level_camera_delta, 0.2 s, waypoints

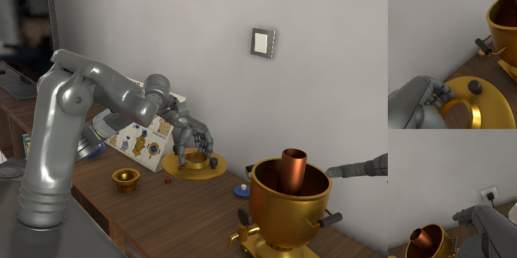R 267 247 453, -37 48 80, 92 7 38, 96, tips 15 -12 123, 21 106 124, 4 106 125, -13 107 122, -28 104 102. L 19 443 852, 5 99 -9, -84 -1 -55, 67, tips 16 -6 125, 21 -88 125, 4 -89 125, -13 -83 121, -27 -84 109. Camera 652, 1 39 92, 100 -4 0

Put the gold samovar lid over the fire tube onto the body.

R500500500500500500500 L521453482501505499485t500463493i499521498m501512499r500505500
